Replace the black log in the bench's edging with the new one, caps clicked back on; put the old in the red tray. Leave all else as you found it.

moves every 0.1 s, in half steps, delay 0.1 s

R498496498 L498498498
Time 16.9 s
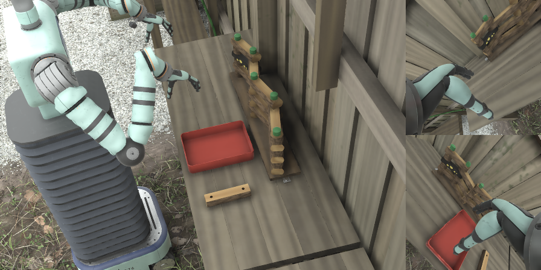C546 R448779575500600500594500533081t513490603i520589604m505590605e407783515 L421783666500600500406500467080t513510603i520411604m505411605e352756714

hold
Li501500500
R498498500 Lm501500500
Li502500500m502500500
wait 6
Ri501500500
Rm501500500
Ri502500500m502500500
hold
hold
hold
hold
hold
R498502498e510488479 L498502500
R498516498e528470449 L498514500e504500507
R500532498e539464436 L500532498e507506513
R500544498e536470441 L500544498e507520513
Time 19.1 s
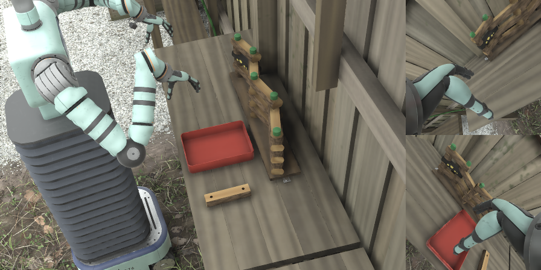C546 R448783575500600499594500533081t513490603i520589604m505590605e411778506 L421787666500600500406500467080t513510603i520411604m505410605e352757716

R500548500e530476450 L500548500e506528509
R498542500e525484464 L498542500e506528509
R496536499e523490474 L496538501e508528508
R498536498e523490476 L498536500e510528508
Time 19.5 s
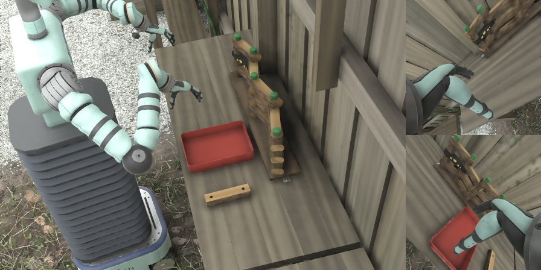C546 R448793575500600499594500533081t513490603i520589604m505590605e417775498 L421797666500600500406500467080t513510603i520411604m505410605e354764718

R498536498e524486480 L498536498e510526510
R498526500e525480484 L498526498e512518510
R498512498e522470487 L498512500e510506510
Re513474493 L498498500e505496505
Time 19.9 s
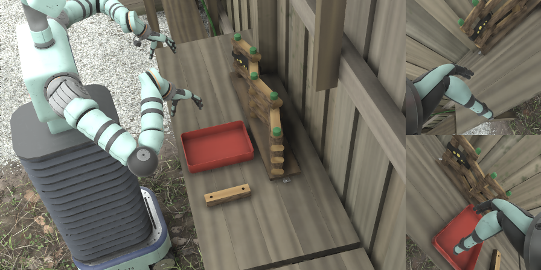C546 R448800575500600500594500533081t513490603i520589604m505590605e422770494 L421804666500600500406500467080t513510603i520411604m505411605e356768720

L496494499
R496494501
hold
hold
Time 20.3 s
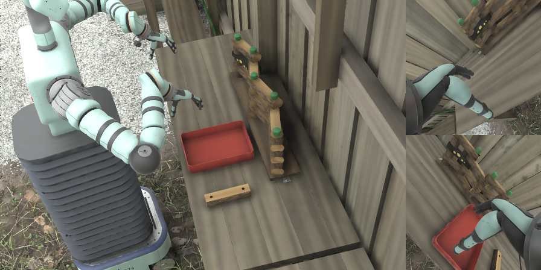C546 R447800575500600500594500533081t513490603i520589604m505590605e423768494 L421804666500600500406500467080t513510603i520411604m505411605e356767720

R500500500 B504503495
B515511483
B528519470
B536523462
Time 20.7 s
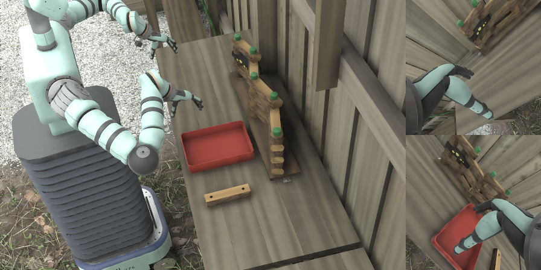C546 R449800574500600501596500530081t513490603i520589604m505590605e422769496 L425803666500600501405501470080t513510603i520411604m505411605e367767725

B535523463
B527519471
B514510485
hold
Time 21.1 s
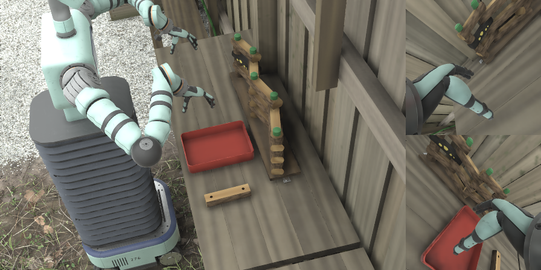C546 R460801579499600499598501520081t513490603i520589604m505590605e422768500 L446805673499600499402499480080t513510603i520411604m505410605e387767733

hold
hold
hold
hold
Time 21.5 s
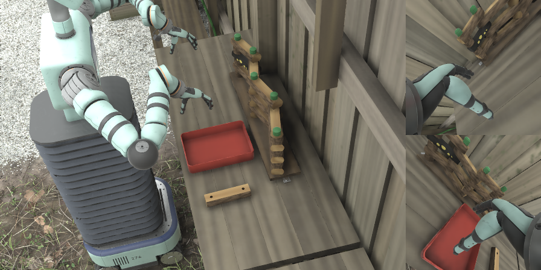C546 R456800576500600500598500520081t513490603i520589604m505590605e422769499 L442803670500600501402501480080t513510603i520411604m505411605e386767733

hold
hold
hold
hold
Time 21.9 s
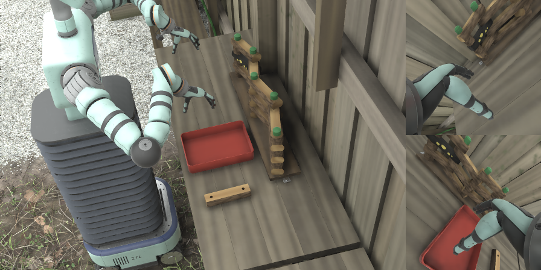C546 R458800577500600500598501520081t513490603i520589604m505590605e422769500 L444804671500600500402500480080t513510603i520411604m505411605e386767733

R513486505t500501500i500496501m500498500 L518480496t500499500i500504501m500502500
R538474516t500507501i500490501m500493500 L545462498t500493501i500510501m500507500
R557466524t500512501i500486501m500488500 L567448497t500488501i500514501m500512500
R568458528t500515501i500488500m500488500 L579438497t500485501i500512500m500512500
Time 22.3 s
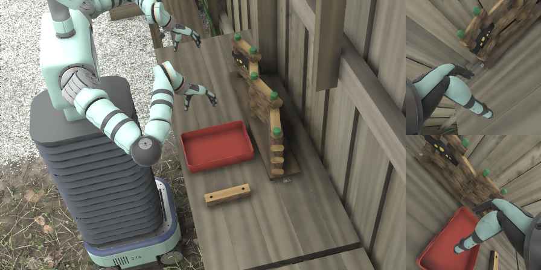C546 R463796579499600500598501520076t513494604i520581606m505585605e427767504 L450799671500600500402500480076t513506604i520419606m505415605e392763730

R571454531t500512500i500491500m500488500 L585436493t500488500i500509500m500512500
R571454533t500505500i500496500m500495500 L588440489t500495500i500504500m500505500
R573456535t500504500i500497500m500495500 L591446486t500496500i500503500m500505500
R576460538t500505500m500498500e539498563 L595454485t500495500m500502500
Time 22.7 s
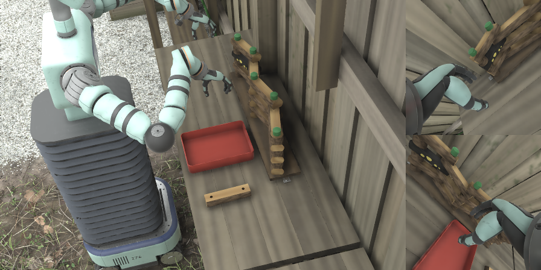C546 R480787586499600500598501520053t513507605i520571606m505573605e436763515 L470786669499600500402499480053t513493605i520429606m505427605e404757721

R577466542t501516498i500493499m500493499 L597464483t501484498i500507499m500507499
R577470542t500503500i500498500m500498500 L594472481t500497500i500502500m500502500
R575474543t500496500i500501500 L576480483t500504500i500499500
R567480542501500496500 L553488488501500496500
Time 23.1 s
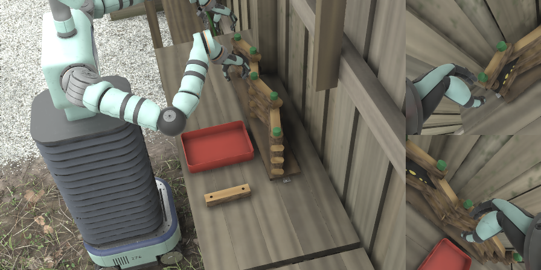C546 R498781596498600500598502520040t513515604i520567605m505568605e444761530 L491779665498600500402498480040t513485604i520433605m505432605e415754707

R551484536i500502500 L525492494i500498500m500499500
R534488525 L506496499
R517494513
hold
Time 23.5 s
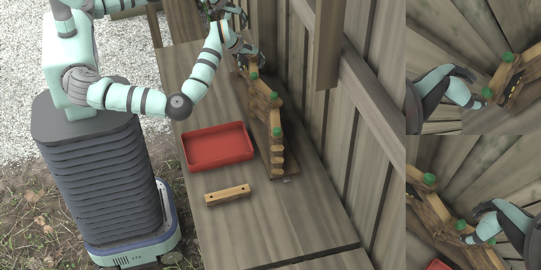C546 R508778602499600500598501520047t513509604i520569605m505569605e447759539 L497778664500600500402500480048t513491604i520431605m505431605e417753704

R498498500
hold
hold
R498496498
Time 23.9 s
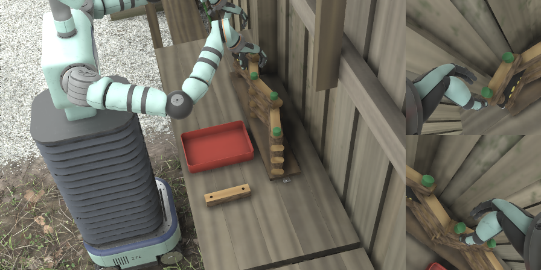C546 R509778603500600500598500520048t513509604i520569605m505569605e447760539 L497778664500600500402500480048t513491604i520431605m505430605e417753704

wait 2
R496496499 L496494499
R494494499 L494494499
hold
L496496501
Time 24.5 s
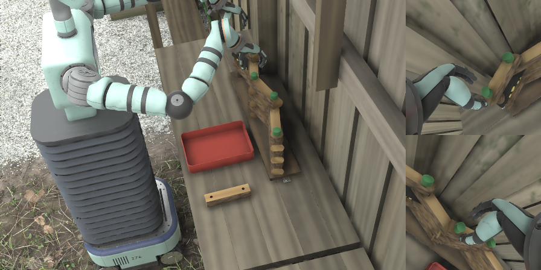C546 R508778602500600500598500520048t513509604i520569605m505569605e447759539 L496778664500600500402500480048t513491604i520431605m505430605e417753705

R498496500
hold
R500508500t500506500i500495500m500495500 L500508500t500494500i500505500m500505500
R502530502 L506530501
R504546501i500495500m500495500 L507544503i500505500m500505500
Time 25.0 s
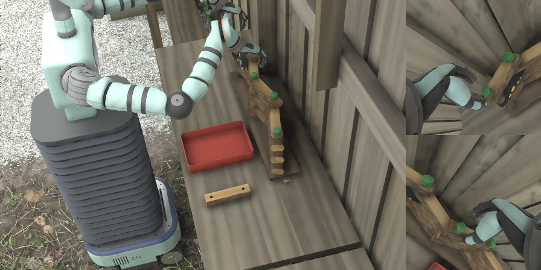C546 R509780603500600500598500520043t513511604i520567605m505567605e446761539 L497780664500600500402500480043t513489604i520433605m505433605e417755704

R504548501t500504500i500495500m500495500 L502546502t500496500i500505500m500505500
R500536500t500504500i500495500m500495500 L500536500t500496500i500505500m500505500
R496514501500500500500t500504500i500495500m500495500 L498516500t500496500i500505500m500505500
Rt500504500i500495500m500495500 Lt500496500i500505500m500505500
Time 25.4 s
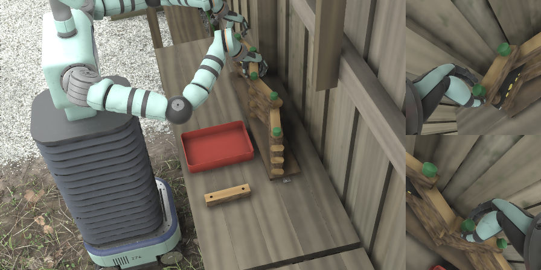C546 R510789603500600500598500520031t513517604i520561605m505560605e445765539 L498789664500600500402500480031t513483604i520439605m505439605e416759704

Rt500504500i500495500m500495500 Lt500496500i500505500m500505500
Rt500504500i500495500m500495500 Lt500496500i500505500m500505500
Rt500504500i500495500m500495500 Lt500496500i500505500m500505500
Rt500504500m500499500 Lt499496500i500501500m500505500
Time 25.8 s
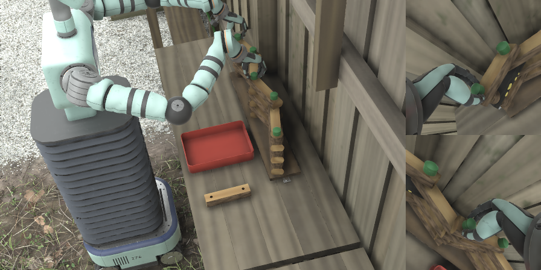C546 R510789603500600500598500520021t513521605i520555606m505555606e445765539 L498789664500600500402500480021t513479605i520445606m505445606e416759704

Rt500505499i500497499m500498499 Lt500496499i500503499m500502499
Rt501515496i499493498m500493497 Lt501485496i499507498m500506497
Rt502525491i498488496m500488495 Lt502475491i498512496m499511495
Rt501521493i498490497m500490496 Lt503473489i498514495m499513494
Rt501518494 Lt503473489i498515495m499514494
Rt501520493i498490496m499490495 Lt501480493i498512496m500511495
Rt500517494i499491497m499491496 Lt500482494i498510497m500510496
Lt500481494
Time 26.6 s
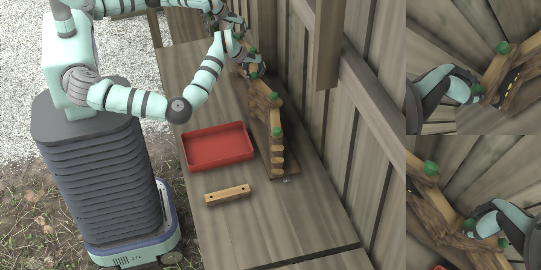C546 R510789603500600500598500520017t514523604i520553605m505553605e445765539 L498789664500600500402500480017t514477604i520447605m504447605e416759704

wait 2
R496490499 L496490501
R496484499 L496484501
R496482501t500519494 L496482501t500479493i498511497
R496480499t500522492i498489496m500490495 L496480499t501476491i498512496m500511495
R496478499t501525491i498488496m500489495 L494478499t501473489i498513495m500512494
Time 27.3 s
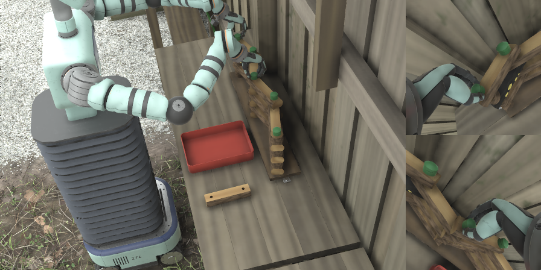C546 R510788603500600500598500520017t514523604i520553605m505553605e446764539 L498789664500600500402500480017t514477605i520447606m504447605e416759704

R496486501t501523491i498490496 L494484501t501475491i498512496m500511495
R498482500t502518494i498493497m499491496 L498480500t501480494i499509497m500509496
R500474500 L500474500
R500478500 L500480500
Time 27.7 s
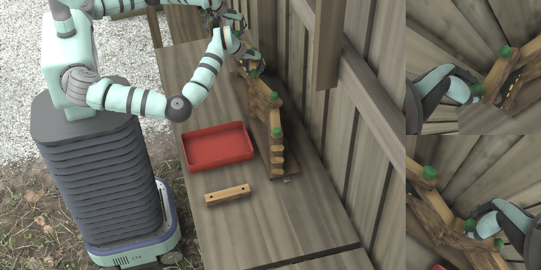C546 R510784603500600500598500520017t513523604i520553605m505554605e446762539 L498784664500600500402500480017t513477604i520448605m504447605e417756704

Ri499492498
hold
hold
R485478499t501515496i499493498m500493498 L485478497t501483494i498508497m500508496
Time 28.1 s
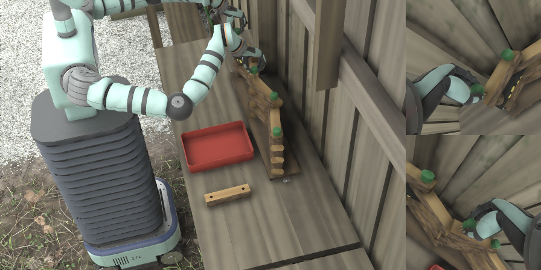C546 R510782603500600500598500520017t513523604i520553605m505554605e446762539 L498782664500600500402500480017t512477605i520448605m504447605e417756704

R471464498t501511497i499495498m500494498 L470464492t501487496i499506498m501506497
R443478494t500508498i499496499m500496499 L443478482t501489497i499505498m501505498
R416504492t500507498i499497499 L416506474t501491498i499504499m500504499
R408528492 L408530473
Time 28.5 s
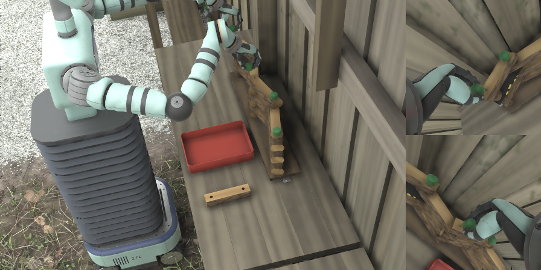C546 R501779602501600500598499520018t513523604i520553605m505554605e445761533 L489779661501600500402501480018t512478604i520447605m506446605e414755709

R412546491t501506498i500497499m500496498 L410546475t501491498
R422562491t501506499m500497499 L417558477t501492498
R431570493t501505499e476548475 L426568480t501493499i500504499m500504499
R435576494t500505499i500498500 L430574481
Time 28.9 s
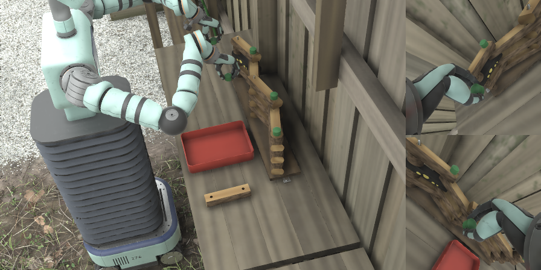C546 R481792600501600500598499520019t513522604i520553605m505554605e440769525 L469792656501600500402501480019t513478605i520447606m505446606e409762715

R439580493t500504499i500499500m500498499 L433578482t500494499i500503499
R443582492t500503500 L435578484t500495499m500503499e477558505
R445582494 L437578483i499502499
R454582494 L444582486m500502499
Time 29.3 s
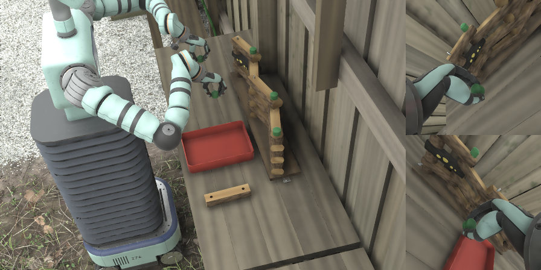C546 R470809599500600500598500520020t513521604i520554605m505554605e433781521 L456808652501600500402501480019t513478605i520447605m505446606e403773716

R464580496 L457582489
R479580497 L472582494
R490576500 L485578497
R496562501 L494566499
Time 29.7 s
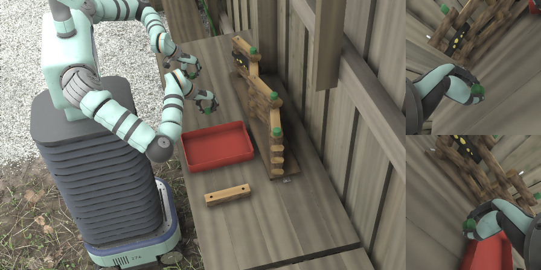C546 R464827598500600500598500520020t513521605i520554605m505554605e426790520 L449826650500600500402500480019t513478605i520447605m505446605e398785715

R498548498 L498550500
R498534498 L498536498
R498522500 L498524498
R498510500 L498510500
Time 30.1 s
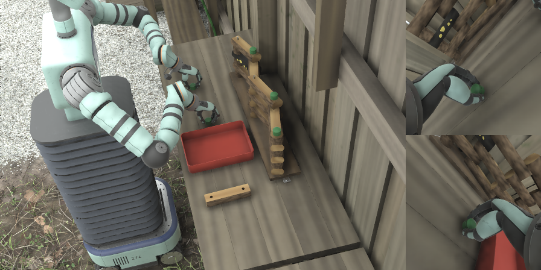C546 R464837598500600500598500520020t513521605i520553605m505554605e424794520 L448837650500600500402500480019t513478605i520447605m505446605e395789714

hold
hold
hold
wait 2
R500498500 L500498500
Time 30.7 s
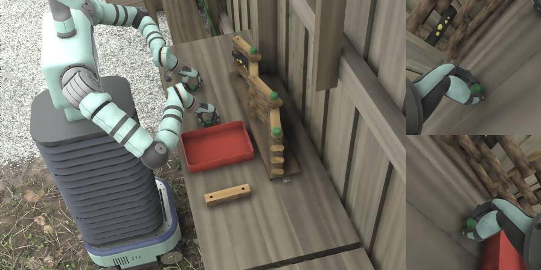C546 R464838598500600500598500520020t513521605i520553605m505554605e424794520 L448838650500600500402500480019t513478605i520447605m505446605e395789714

Rt501504499i499499500m500499500
Lt501495499i500502500
hold
hold
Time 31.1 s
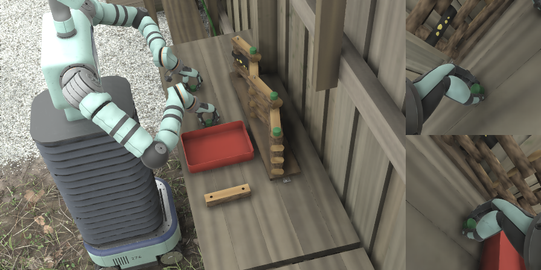C546 R464838598500600500598500520020t513522604i520554606m505555605e424794520 L449838650500600500402500480019t513478605i520447606m505446605e395789714

Rt500502500i500499500m500499500 Lt501497500i500501500m500501500
R498496500t499500500i501500500m500499500 L498496500t499500500i500500499m500501500
Rt500499500i500501500m500501500 Lt500501500i500499500m500499500
Rt500498500i500502500m500502500 Lt500502500i500498500m500498500
Rt500498500i499503500m500503500 Lt500502500i500497500m500497500
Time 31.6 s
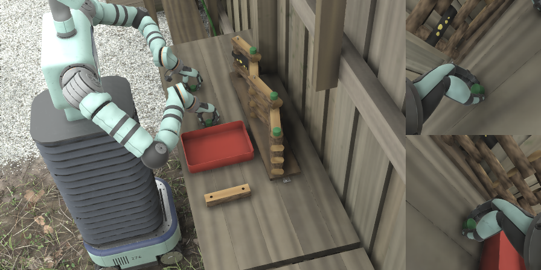C546 R464838598500600500598500520022t513520605i520555606m505555606e424794520 L449838650500600500402500480022t513480605i520446605m505445606e395789714

R498496500t500497500i500503500m500503500 L498496498t500503500i500497500m500497500
Rt500492500i500510500m500509500 Lt500507500i500491500m500492500
R498492500t500489500i500513500m500512500 L500494500t500511500i500487500m500488500
R498478498t500492500 L498478500t500508500
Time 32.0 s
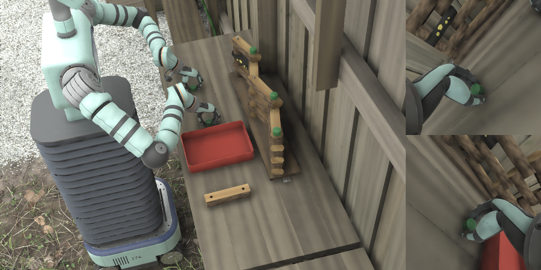C546 R464838598500600500598500520034t513515605i520562606m505562606e424794520 L449838650500600500402500480033t513485605i520439606m505439606e395789714

R500458498 L498460500t500505499e512478506
R500434500 L502436500
R504416499e529462500 L506416499
R517406494e534450497 L518408496
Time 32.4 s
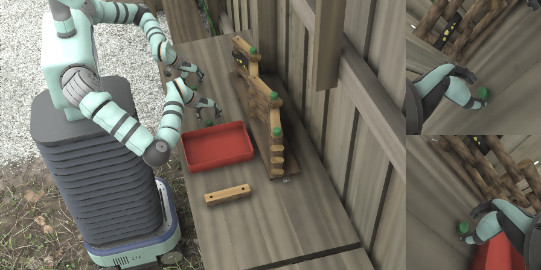C546 R465825598500600500598500520048t513509605i520570606m505570606e428788519 L449825650500600500402500480048t512491604i520431605m505431606e399783715

R530402487 L532406497
R542402485 L544406494
R547404481 L552408493
R549404481 L554408494
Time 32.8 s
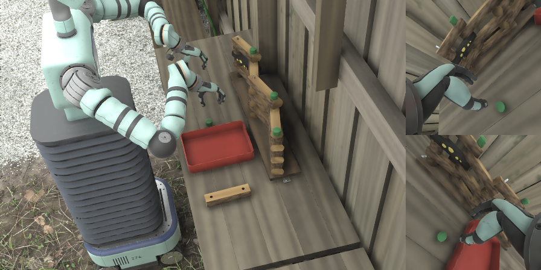C546 R472806595500600500598500520048t513509605i520570606m505570606e434775518 L457807649500600500402500480048t512491604i520431605m505431606e407771713

R551404480 L554408494
R556410477 L560412493
R566418473 L567418489
R577434470 L575432487
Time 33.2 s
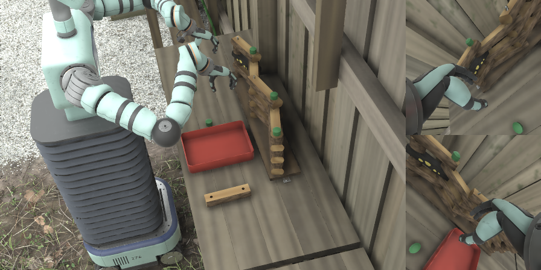C546 R485787590500600500598500520048t513509605i520570606m505570606e438763518 L471788648500600500402500480048t512491604i520431605m505431606e415759707

R585450467 L585444485
R590466462 L595462483
R594482461 L598478482
R594498461 L596494481
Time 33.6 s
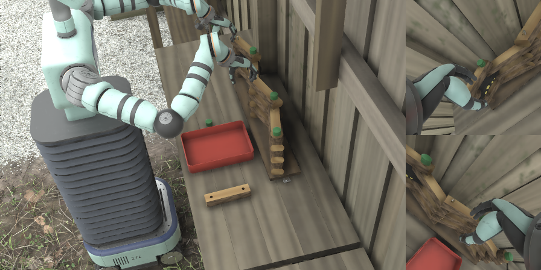C546 R507777581499600500598501520048t513509605i520570606m505570606e441759522 L494777644499600500402499480048t512491604i520431605m505431606e422753692

R590506462 L592504482
R571508470 L573506488
R549506479 L550504493
R523502491 L524502497
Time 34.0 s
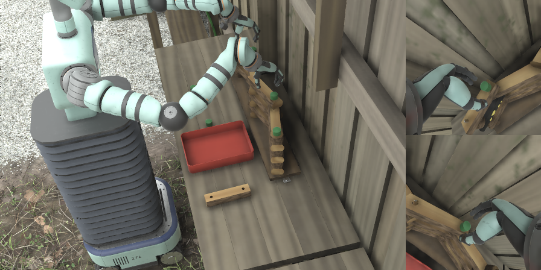C546 R523779575499600501598501520048t513509605i520570606m505570606e444758528 L509778640499600500402499480048t512491604i520431605m505431606e426748676

R504498501 L504500501
hold
L497500503
hold
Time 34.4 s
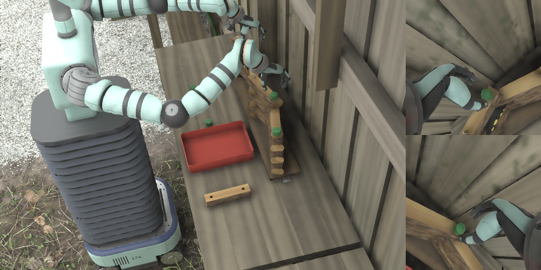C546 R525779574500600500598500520048t513509605i520570606m505570606e444758529 L512779640500600500402500480048t512491604i520431605m505431606e426748674

R498498500
hold
hold
R495496503 L493496504
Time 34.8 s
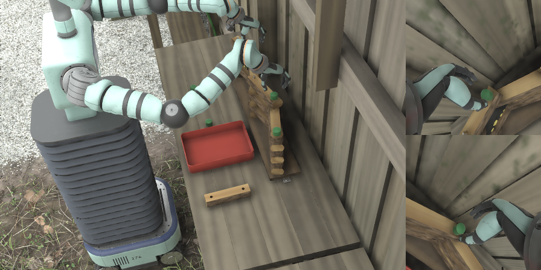C546 R525779574500600500598500520048t513509605i520570606m505570606e444759529 L512779640500600500402500480048t512491604i520431605m505431606e426748674

R493496504 L491496504
hold
hold
hold
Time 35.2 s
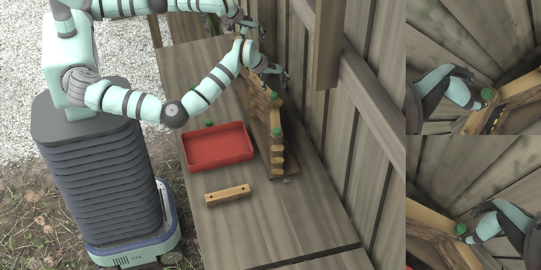C546 R524779574500600500598500520048t513509605i520570606m505570606e444759529 L511779640500600500402500480048t512491604i520431605m505431606e426749675

R496518501t500506500i500496500m500494500 L497518503498502500500t500494500i500505500m500506499
R496538501 L497540503
R496544501t500506500i500496500m500494500 L497544503i500505500m500505500
R498536502t500504500i500495500m500494500 L497536503t500496500i500505500m500505500
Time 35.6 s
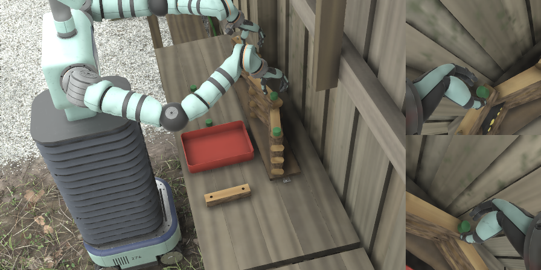C546 R524786574500600500598500520038t513514605i520566606m505564606e443762528 L511786640500600500402500481038t513486604i520435605m505436605e425753676

R496520501t500504500i500495500m500494500 L494520501t500496500i500505500m500505500
R496504501500502500500t500504500i500494500m500494500 Li500506500m500505500
Rt500504500i500494500m500494500 Lt500496500i500506500m500505500
Rt500505500i500494500m500494500 Li500506500m500505500
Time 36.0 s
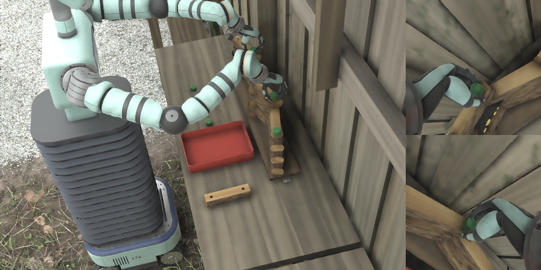C546 R525789574500600500598500519027t513519605i520559606m505557606e443764528 L511789640500600500402500481028t513483604i520442605m505442605e425754676

Rt500505500i500494500m500494500 Lt500496500i500506500m500505500
Rt500505500i500493500m500499500 Lt500496500i500506500m501500500
Rt499500500i500493500m500500499 Lt500496501i499500500m500499500
Rt500506499i500497499m500495498 Lt500496500
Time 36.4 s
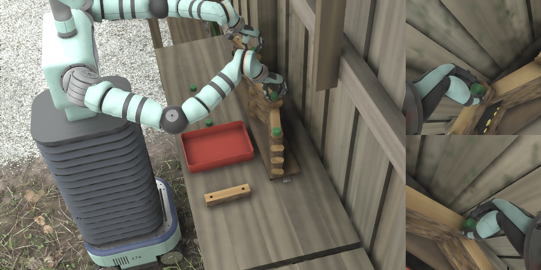C546 R525789574500600500598500519021t513521605i520554607m505555606e443764528 L511789640500600500402500481022t513479605i520445606m505444606e425754676

R494496501t501517495i499492497m500489496 Lt501492498i499508498m500506498
Rt503527490i498487495m499485494 Lt502482494i498514496m500511496
Rt503528488i497485494m499484493 Lt503474490i497518494m499515494
Rt503528488i497485494m499484492 Lt502475490
Rt501524491i498486495m500485494 Lt502474489i498517493m499514494
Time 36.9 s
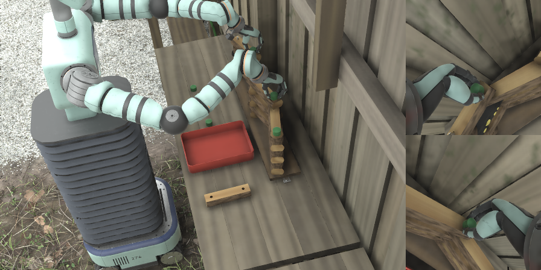C546 R525789574500600500598500519017t514524604i520553606m505553606e443764528 L512789640500600500402500481016t514476604i520447606m504447605e425754676

Rt500519493i499489496m500488495 L495496503i498517494
hold
Rt500523492i497488496m499486494
Rt501527490i497486495m499484493 L495494503
R494490501t501528489i497485495 L495490503
R496484501 L495484503
R496482501 L495482503t501474490
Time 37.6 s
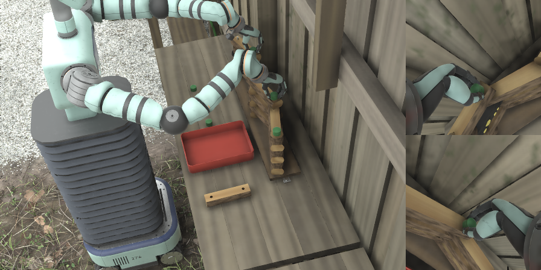C546 R525789574500600500598500519017t514523605i520553606m506553606e443764528 L512789640500600500402500481017t514477604i520448606m504447605e425754676

R494480501 L493480504
R494478501 L492478502t501473489m500512495
R494474501 L492482502
R495476503t501522492i498490496m499487494 L495480503
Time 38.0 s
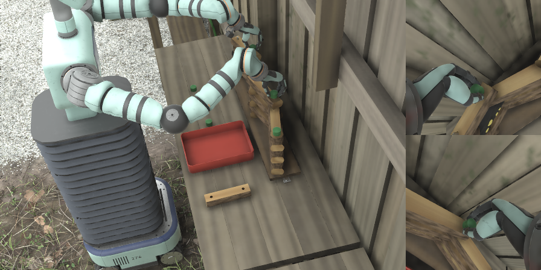C546 R524786574500600500598500519017t513523605i520552606m506553606e443762528 L511786640500600500402500481016t512477604i520449606m504447605e425753676

R498474502t501520493m499488495 L498474502
R500482502 L498480502
Rt501521493
R496494501
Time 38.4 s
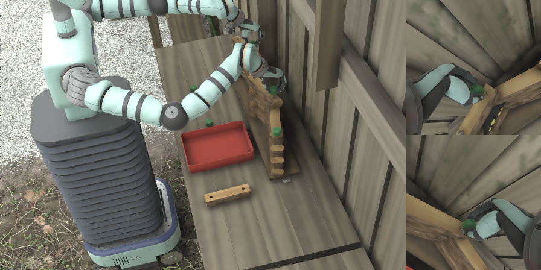C546 R525783574500600500598500519017t513523605i520552605m505553606e444761528 L512783640500600500402500481016t511477604i520449606m504447605e426751676

hold
hold
hold
R488476492t501516495i499493498m500491496 L487478499t502479493i499512496m501510496
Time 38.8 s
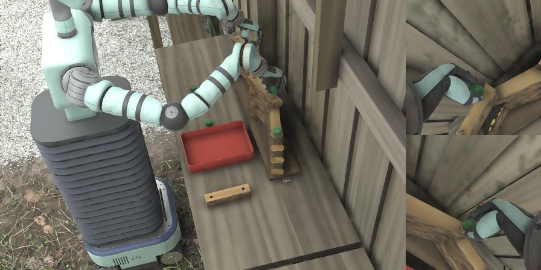C546 R524783574500600500598500519017t513523605i520552605m505553606e443761528 L511782640500600500402500481016t511477604i520449606m504447605e426751676

R477458480t500513497i500494499m500492497 L472462492t501484495i499509497m501508497
R454470457t500511497i500496498m500493497 L441474482t501487496i499508497m501506497
R430496436t500509498i499496499m500494498 L414498474t502490497i498506498m500506497e494518544
R422512425i499497499 L403514470t502491498i499505498m500505498e490524545
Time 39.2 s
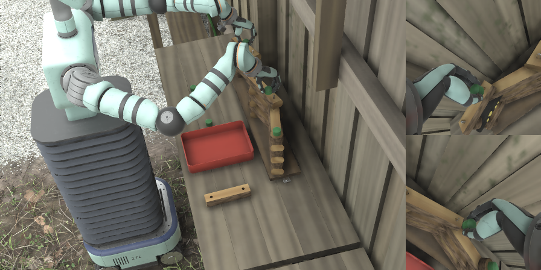C546 R516778565501600500598499519018t513522605i520552605m506553606e438760516 L500779636501600500402501481017t510478604i521449606m506446605e424752683

R423522423t500509498 L403524470500500502500t502492499i499504499m500504499
R432538425e434520426 L408536473t502493499m500503499
R443552429t500508498 L413548476i499503499
R459570435m499495498 L419558477t502493499
